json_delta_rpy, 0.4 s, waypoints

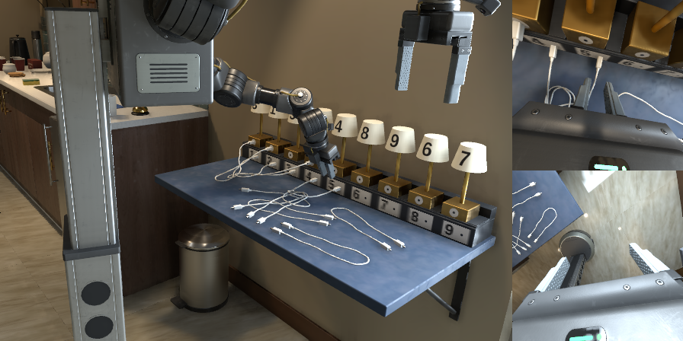R 418 -433 492, 0 0 -100, 0 -100 0, 110. L 638 220 99, 43 15 -89, 34 -94 0, 25. Base. Camera -111 -1039 604, 34 88 -33, 94 -35 3

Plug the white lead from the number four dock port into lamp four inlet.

{"right": {"position": {"x": -0.1, "y": -0.9, "z": -0.3}}, "left": {"position": {"x": -20.7, "y": -7.7, "z": 19.9}, "rotation": {"roll": 0.1, "pitch": 0.2, "yaw": 0.1}}}
